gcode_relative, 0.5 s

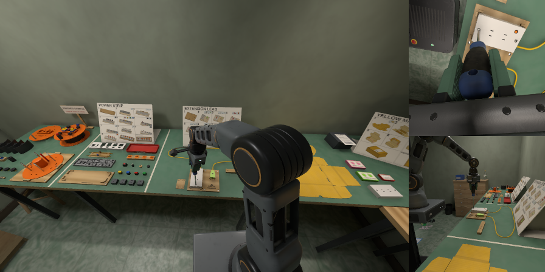R 429 187 207, -6 15 -99, 94 35 0, 31. Base. Camera 24 162 745, 75 -4 -66, -6 -100 0

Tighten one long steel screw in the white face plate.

G91 G1 X0.0 Y0.4 Z0.2 A0.3 B0.1 C62.6 S21.9
